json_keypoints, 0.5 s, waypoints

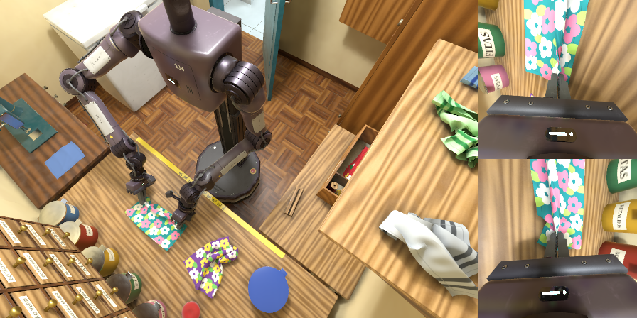R 539 -38 867, 57 31 -76, 79 4 61, 3. L 525 176 860, 61 -2 -79, -79 -7 -61, 3. Base. Camera 471 504 1879, -32 -26 -91, -57 82 -4
{"right": {"points": [470.0, -75.4, 958.6, 529.7, -38.7, 860.4, 547.7, -37.7, 874.4]}, "left": {"points": [451.5, 178.1, 954.4, 516.1, 174.8, 852.8, 534.0, 176.3, 866.6]}, "base": [0.0, 0.0, 0.000]}

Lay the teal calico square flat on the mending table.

{"right": {"points": [452.4, -73.4, 954.3, 515.4, -38.6, 857.5, 534.1, -38.1, 872.9]}, "left": {"points": [447.3, 179.0, 954.2, 512.9, 175.2, 853.2, 530.8, 176.6, 867.3]}, "base": [-0.1, 0.0, 0.000]}
